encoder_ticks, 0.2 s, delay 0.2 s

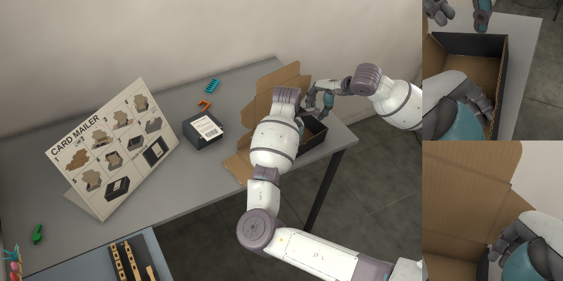R joints 90 24 -45 97 35 -90 53, 852 -35 116, 1 18 -98, 100 -6 0, 52, tips 22 21 154, 30 93 155, 6 94 155. L joints 92 29 -51 86 71 -101 5, 754 111 38, -48 20 -85, -60 63 49, 57, tips 22 -17 153, 30 -95 154, 6 -92 152. Torso joints 362. Base. Camera 91 745 1081, 61 -27 -75, -41 -91 0
3069,2323,1532,3157,2450,1024,2655,52,22,21,154,30,93,155,6,94,155,3099,2376,1472,3021,2856,895,2109,57,22,-17,153,30,-95,154,6,-92,152,362,0,0,2048

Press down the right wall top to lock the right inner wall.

3000,2307,1626,3162,2422,1041,2852,51,21,22,154,30,94,155,6,93,155,3098,2375,1468,3011,2856,891,2107,58,22,-18,153,29,-97,155,6,-97,154,362,0,0,2048
